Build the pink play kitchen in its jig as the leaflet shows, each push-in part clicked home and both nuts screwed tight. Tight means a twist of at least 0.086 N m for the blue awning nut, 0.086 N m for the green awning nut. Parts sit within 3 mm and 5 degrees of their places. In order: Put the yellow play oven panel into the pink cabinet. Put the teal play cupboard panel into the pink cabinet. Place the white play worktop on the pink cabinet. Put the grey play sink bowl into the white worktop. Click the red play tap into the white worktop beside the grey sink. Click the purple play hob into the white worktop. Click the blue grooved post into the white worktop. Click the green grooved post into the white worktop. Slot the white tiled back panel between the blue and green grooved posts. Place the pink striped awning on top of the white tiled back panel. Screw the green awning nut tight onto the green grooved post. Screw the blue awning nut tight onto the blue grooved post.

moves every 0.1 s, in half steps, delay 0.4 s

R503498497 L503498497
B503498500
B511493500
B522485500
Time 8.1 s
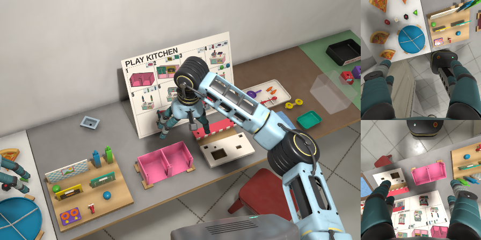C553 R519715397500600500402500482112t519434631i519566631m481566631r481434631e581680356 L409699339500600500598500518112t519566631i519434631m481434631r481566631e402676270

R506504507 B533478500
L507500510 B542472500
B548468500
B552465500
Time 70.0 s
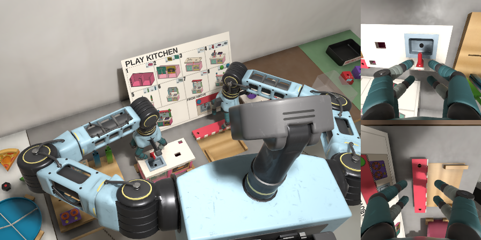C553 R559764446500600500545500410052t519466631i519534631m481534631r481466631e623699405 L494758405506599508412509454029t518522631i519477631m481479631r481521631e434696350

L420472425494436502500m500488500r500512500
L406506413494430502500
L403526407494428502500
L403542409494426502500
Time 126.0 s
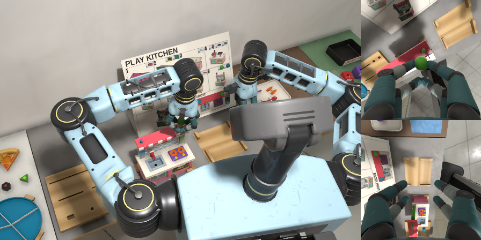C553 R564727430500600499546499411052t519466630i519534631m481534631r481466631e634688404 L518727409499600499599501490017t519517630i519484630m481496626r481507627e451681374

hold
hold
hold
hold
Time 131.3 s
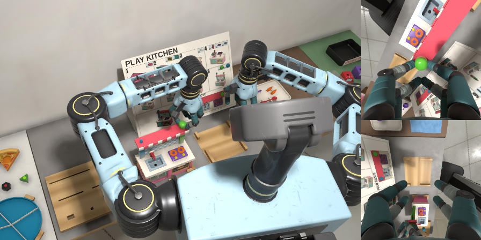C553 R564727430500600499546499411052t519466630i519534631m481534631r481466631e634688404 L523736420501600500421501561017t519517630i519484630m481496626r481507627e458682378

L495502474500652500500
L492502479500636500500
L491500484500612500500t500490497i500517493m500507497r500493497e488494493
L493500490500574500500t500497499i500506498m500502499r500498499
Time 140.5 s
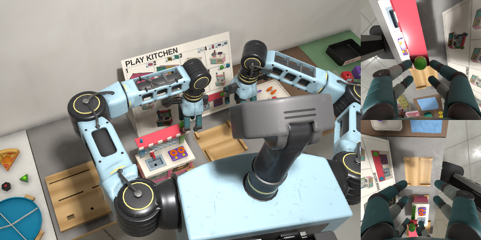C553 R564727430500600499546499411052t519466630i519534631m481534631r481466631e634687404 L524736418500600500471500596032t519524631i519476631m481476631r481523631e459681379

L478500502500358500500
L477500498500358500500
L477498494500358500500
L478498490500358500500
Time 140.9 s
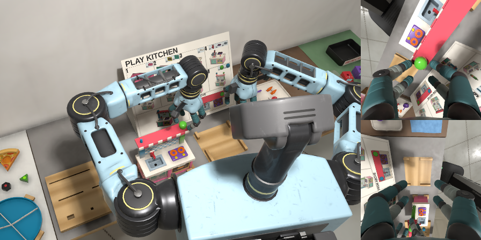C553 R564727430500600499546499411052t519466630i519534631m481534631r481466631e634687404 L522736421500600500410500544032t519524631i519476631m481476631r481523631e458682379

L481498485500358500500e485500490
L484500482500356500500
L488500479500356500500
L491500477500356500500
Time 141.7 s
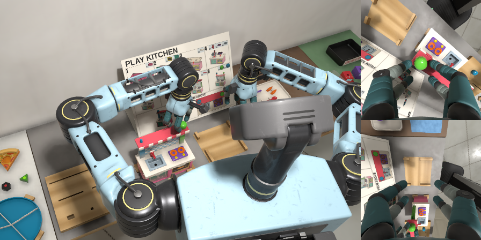C553 R564727430500600499546499411052t519466630i519534631m481534631r481466631e634687404 L516736418500600501462500407032t519524631i519476631m481476631r481523631e453682375

L511500482500376500500
L511498487499398498500t500495500i500505500m500505500r500495500
L508500491499434498500
L505498494500466500500t500495500i500505500m500505500r500495500
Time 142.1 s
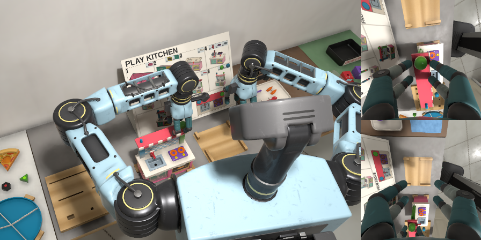C553 R564727430500600499546499411052t519466630i519534631m481534631r481466631e634687404 L516736415500600501542501409032t519524631i519476631m481476631r481523631e451683374

Lt500495500i500505500m500505500r500495500
Lt500497499i500504499m500504499r500496499
Lt500492497i500512496m500512496r500489496
L499500498t500487495i500520492m500518492r500482492
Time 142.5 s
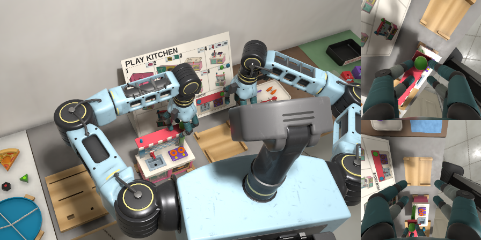C553 R564727430500600499546499411052t519466630i519534631m481534631r481466631e634688404 L518736413500600500583500444025t519520631i519479631m481480631r481520631e452684374

Lt500486494i500523490m500518491r500482491
L499498498500504500500t500485494i500524490m500514494r500486494
L496500499500528500500i500523491m500510496r500490496
L492500502500556500500t500486495m500509496r500491496
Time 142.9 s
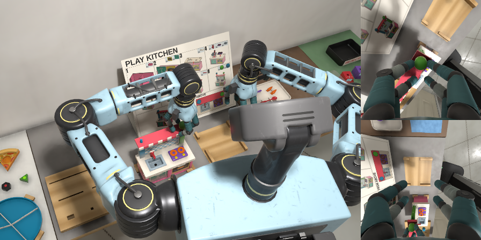C553 R564727430500600499546499411052t519466630i519534631m481534631r481466631e634688404 L518736413499600500584501447020t519518631i519481631m481488629r481512629e452684374

L490502507500592500500t500487495i500521491e498492499
L489502513500618500500t500488496i500520492m500507497r500493497
L490502517500634500500i500518492m500506497r500494497
L493502519500640500500t500489497i500518493m500505498r500495498
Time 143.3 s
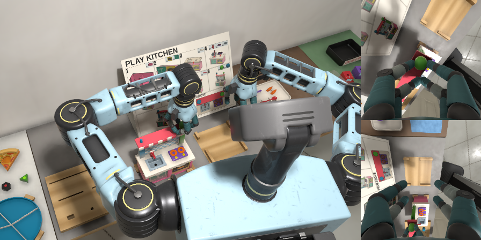C553 R564727430500600499546499411052t519466630i519534631m481534631r481466631e634688404 L517736413499600500580500440018t519517630i519482631m481494627r481506627e452684374

L497502520500642500500i500517494
L502502520500644500500t500490497i500516494m500504498r500496498e510496507
L507502519500644500500i500515495m500503499r500497499e513494509
L511502518500644500500t500492497i500514495m500502499r500498499e518492513
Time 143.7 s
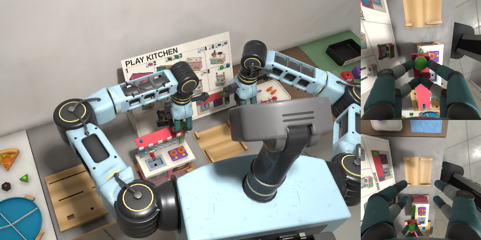C553 R564727430500600499546499411052t519466630i519534631m481534631r481466631e634688404 L516736415500600500527500404019t519517630i519482631m481494627r481506627e451683374

L515502515500642500500i500513496m500501500r500499500
L518502511500642500500t500493498i500512496
L521502507500642500500m500501500r500499500
L521502502502644499500i500513495m500501499e520496513
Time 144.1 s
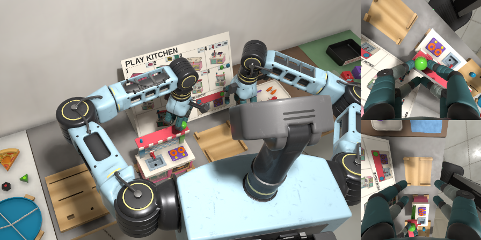C553 R564727430500600499546499411052t519466630i519534631m481534631r481466631e634687404 L516736419500600500448500415019t519517631i519482631m481494628r481507628e453683375

L522502498502644499500
L523502493502644499500i500512496r500499499
L522502490502642499500
L519502486502642499500
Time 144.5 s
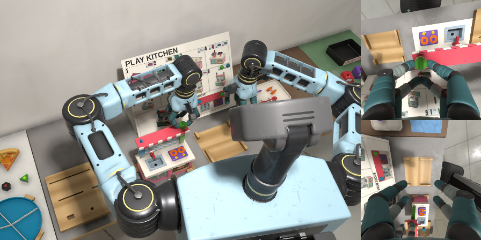C553 R564727430500600499546499411052t519466630i519534631m481534631r481466631e634688404 L519736421500600499402500479019t519517631i519482631m481493628r481507628e456683377

L515502481500642500500t499492497i500513495r500498499e505498503
L512502478500642500500m500502499e502496501
L508502477500644500500t500491497i500514495m500503499r500497499e498496499
L504502476502644499500t500490497i500515494m500504498r500496498e495500497
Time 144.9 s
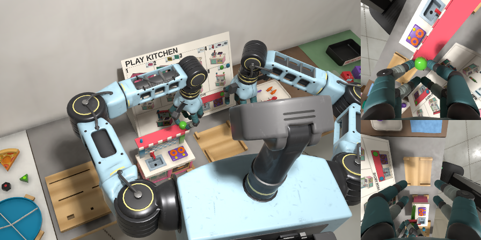C553 R564727430500600499546499411052t519466630i519534631m481534631r481466631e634687404 L523736421501600500418501557019t519518631i519482631m481493628r481507628e458682378

L499500475502644499500t500489497i500517494m500506498r500494498e490498495
L495500476500640500500e488496493
L492500479500624500500m500505498r500495498
L491502484500602500500t500493498i500513496m500503499r500497499
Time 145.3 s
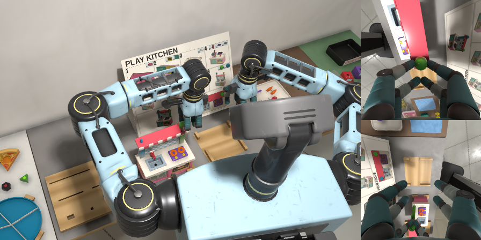C553 R564727430500600499546499411052t519466630i519534631m481534631r481466631e634687404 L525736418500600499486501599019t519517631i519482631m481493628r481507628e459681379

L493502490500568500500t500498499i500504498m500501499r500499499
L496502493500536500500t500501500i500499500m500499500r500501500
Lt500503500i500497500m500497500r500503500
Lt500505500i500495500m500495500r500505500
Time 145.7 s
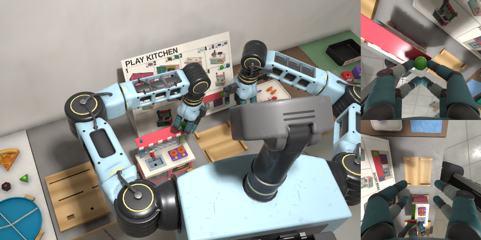C553 R564727430500600499546499411052t519466630i519534631m481534631r481466631e634687404 L524736414500600500559500581019t519517631i519482631m481494628r481506628e457681378

Lt500507500i500493500m500488502r500512502
L499498498500500500500t500504500i500496500m500487502r500513502
Li500499500m500489502r500511502
Lm500493502r500507502
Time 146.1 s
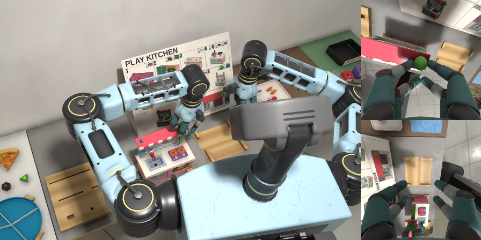C553 R564727430500600499546499411052t519466630i519534631m481534631r481466631e634687404 L523737413500600500576500566024t519519631i519480631m481492628r481508628e456681377

L502498499500486500500
L505498503500460500500
L508496506500424500500m500499500r500501500
L508496512500394500500m500499500r500501500
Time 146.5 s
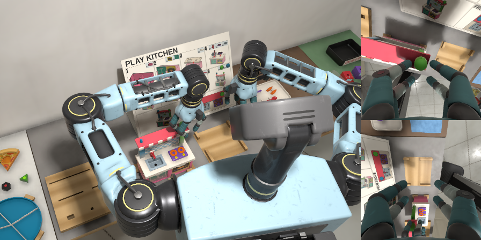C553 R564727430500600499546499411052t519466630i519534631m481534631r481466631e634687404 L523737413500600500576500565033t519524631i519475631m481479630r481521630e456681377

L507496517500372500500e512500507
L504498520500362500500e512500507
L500498521500358500500e510498505
L495500518500358500500e505502503
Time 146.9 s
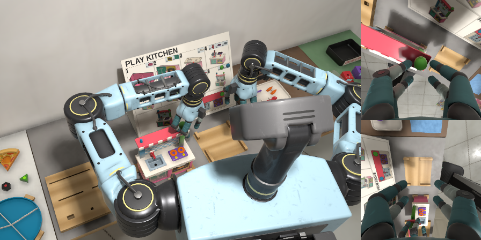C553 R564727430500600499546499411052t519466630i519534631m481534631r481466631e634687404 L524736414500600500556501583033t519524631i519475631m481477631r481523631e457681378

L490498517500358500500e500500500
L486500517500356500500e498502499
L483500513500356500500e493502496
L480500510501356502500e493500496
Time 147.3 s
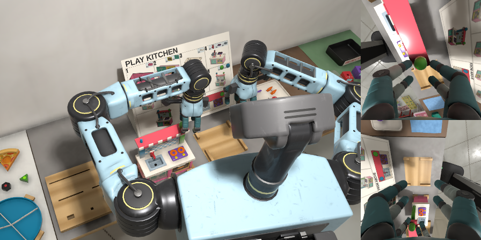C553 R564727430500600499546499411052t519466630i519534631m481534631r481466631e634687404 L525736418500600499482501598033t519524631i519475631m481476631r481524631e459681379

L479498506501358502500
L477498500500358500500
L478498496500358500500
L479500492500356500500
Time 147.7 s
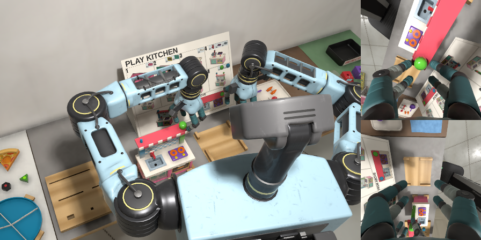C553 R564727430500600499546499411052t519466630i519534631m481534631r481466631e635687404 L522736421501600499415501553033t519524631i519476631m481476631r481524631e458682379

L480500487500356500500e485502490
L483500484500358500500e485500490
L486498481500358500500e485496490
L490498478500358500500
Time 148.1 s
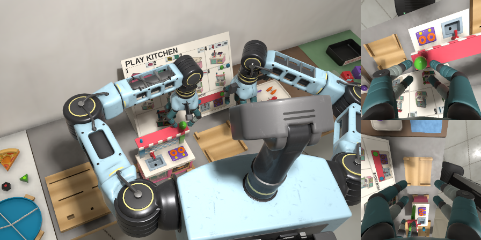C553 R564727430500600499546499411052t519466630i519534631m481534631r481466631e634687404 L519736421500600500403500475033t519524631i519476631m481476631r481524631e456682377

L493498475500356500500
L499498473500356500500
L504500476500356500500
L508500477500358500500e500500500
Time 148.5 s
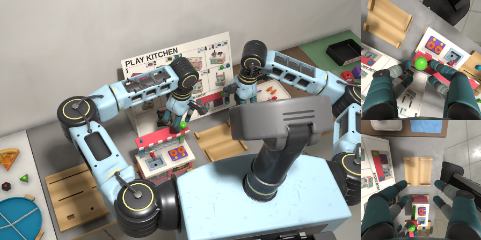C553 R564727430500600499546499411052t519466630i519534631m481534631r481466631e634687404 L516736419500600500452500412033t519524631i519476631m481476631r481524631e453682375

L511500480500368500500
L512498484500384500500
L509498489500416500500t500495500i500505500m500505500r500495500
L506498492500450500500
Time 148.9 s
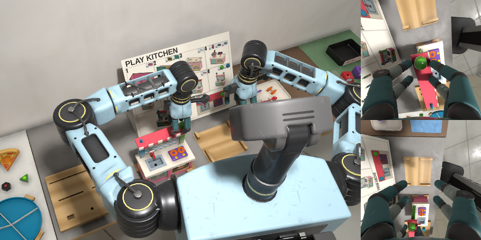C553 R564727430500600499546499411052t519466630i519534631m481534631r481466631e634688404 L516736415500600500532500405033t519524631i519476631m481476631r481524631e451683374

L503500495t500495500i500505500m500505500r500495500
Lt500495500i500505500m500505500r500495500
Lt500498499i500503499m500503499r500497499
Lt500493497i500512496m500511496r500489496
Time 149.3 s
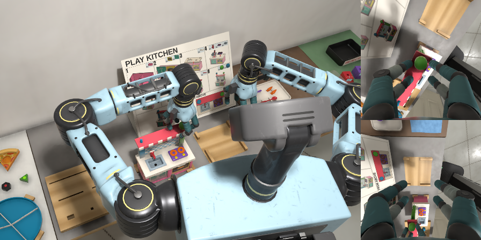C553 R564727430500600499546499411052t519466630i519534631m481534631r481466631e634688404 L517736413500600500581500442028t519522631i519477631m481478631r481522631e452683374

Lt500488495i500520492m500518492r500482492
Lt500486495i500522491m500519492r500481492
L498498499500516500500t500486495i500522491
L494500502500542500500t500486495
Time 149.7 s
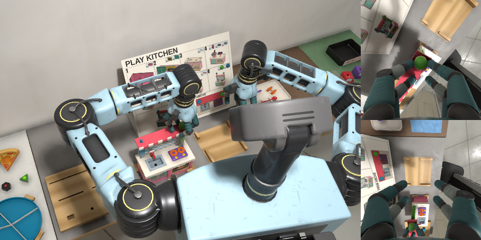C553 R564727430500600499546499411052t519466630i519534631m481534631r481466631e634688404 L518736413500600500585500447022t519519631i519481631m481483631r481517631e452683374

L492500507500578500500
L489502512500610500500
L490502515500632500500e500496500
L491502519500642500500e500494500
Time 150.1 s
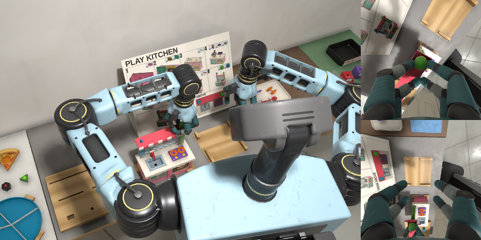C553 R564727430500600499546499411052t519466630i519534631m481534631r481466631e634688404 L517736413500600500582500443019t519517630i519482631m481494626r481506626e452684374

L495500520500646500500e508492506
L502502520500646500500e508496506
L506500521500646500500e516498512
L509500518500646500500e518496513
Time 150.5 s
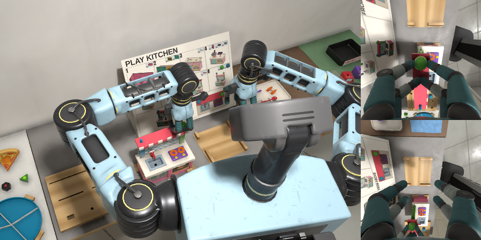C553 R564727430500600499546499411052t519466630i519534631m481534631r481466631e634688404 L516737415500600500535500406018t519517630i519482631m481494627r481506627e451684374

L513500517500646500500
L518500511500646500500
L521502508502646499500
L522500504502646499500e520498513
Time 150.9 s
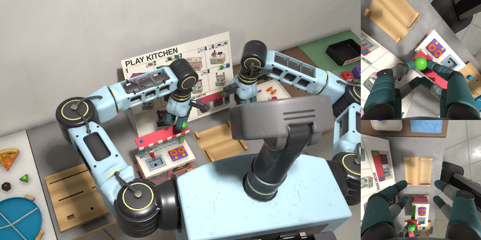C553 R564727430500600499546499411052t519466630i519534631m481534631r481466631e634687404 L516737419500600500454500411018t519517630i519482631m481494627r481506627e453682375

L523500500502648499500e520496513
L523500493500648500500e518492511
L520502490500636500500i500523490
L516500489500618500500
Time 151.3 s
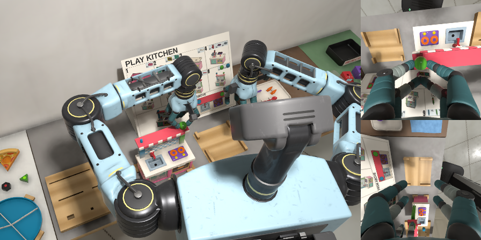C553 R564727430500600499546499411052t519466630i519534631m481534631r481466631e634687404 L519737421500600500403500475018t519517630i519482631m481494627r481506627e456682377

L509500489502586499500
L506500492502550499500
hold
L501500498500506500500
